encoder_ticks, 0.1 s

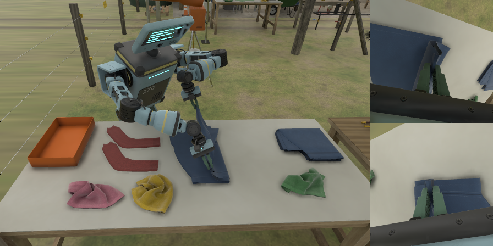R joints 117 26 -105 66 -109 53 -90, 741 -205 99, 55 1 -83, -52 -77 -35, 9. L joints 129 16 -95 115 -92 100 -126, 423 58 185, 25 25 -94, 65 68 35, 8. Torso joints 409. Base. Camera 1189 -881 931, -55 60 -58, 73 68 1
3381,2347,857,2802,804,2646,1022,9,3519,2226,963,3352,1003,3181,610,8,409,0,0,2048

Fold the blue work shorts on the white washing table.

3365,2395,863,2854,775,2581,1039,6,3506,2153,938,3360,972,3212,688,5,408,0,0,2048
